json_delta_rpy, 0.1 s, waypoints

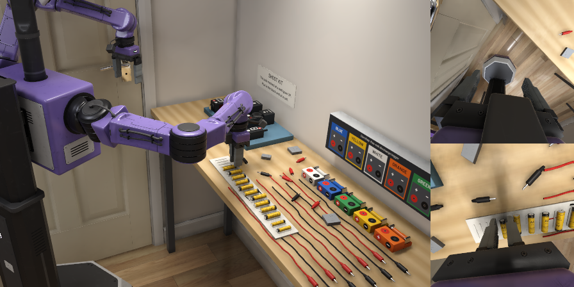R 441 -474 37, 0 0 -100, -51 -86 0, 22. L 440 20 227, 0 0 -100, 0 -100 0, 94. Base. Camera -684 -1182 823, 72 51 -48, 58 -81 1

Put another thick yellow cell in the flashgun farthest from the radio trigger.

{"right": {"position": {"x": -0.3, "y": -0.3, "z": -16.9}}, "left": {"position": {"x": 0.3, "y": -0.4, "z": 0.1}}, "base": {"forward": 0.0, "left": 0.0, "turn_left": 0.1}}
